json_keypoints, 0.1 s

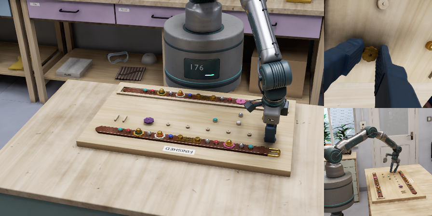R 620 241 41, -28 5 -96, -95 16 28, 23. Camera 1890 63 888, -85 -11 -51, -11 99 -3
{"arm": {"points": [653.4, 234.3, 156.5, 640.2, 237.5, 35.4, 600.0, 244.1, 47.4]}}

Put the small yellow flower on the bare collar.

{"arm": {"points": [652.6, 234.8, 160.1, 638.5, 237.9, 39.5, 601.8, 244.0, 50.1]}}
